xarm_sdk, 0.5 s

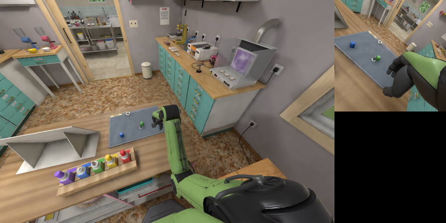R 533 -95 170, 0 1 -100, 97 22 0, 36, tips 15 21 124, 24 72 125, 6 72 125, -10 40 66. Base. Head -17 46. Camera 126 -25 710, 67 -21 -72, -30 -95 0
arm.set_servo_cartesian([532.8, -95.0, 170.1, 179.9, -0.3, 103.0])
arm.set_gripper_position(316)
arm.move_thumb(14.8, 21.3, 124.2)
arm.move_index(24.2, 71.9, 125.1)
arm.move_middle(6.1, 72.0, 124.8)
arm.move_ring(-9.9, 39.8, 66.2)
base.move(0.0, 0.0, 0.0)
head.move(-17.3, 45.9)

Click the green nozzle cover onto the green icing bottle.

arm.set_servo_cartesian([619.7, -39.4, 125.8, 180.0, 0.1, 109.8])
arm.set_gripper_position(319)
arm.move_thumb(14.3, 21.4, 124.2)
arm.move_middle(6.1, 72.0, 124.7)
arm.move_ring(-9.9, 39.8, 66.3)
